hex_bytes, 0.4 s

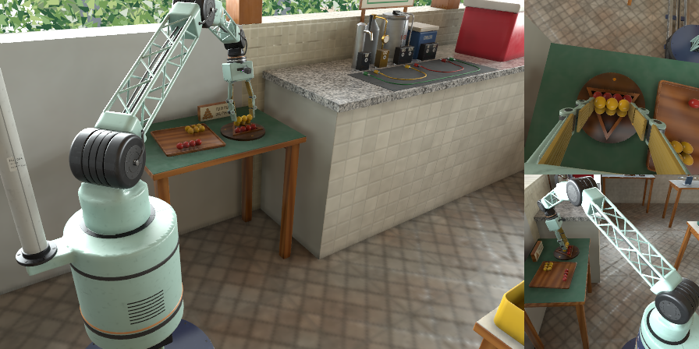R -67 710 1879, 13 97 -19, -84 1 -55, 85. Base. Camera 1539, 2 48 88, 100 -3 0

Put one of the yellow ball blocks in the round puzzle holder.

80D7F78DE80080080092C800800800
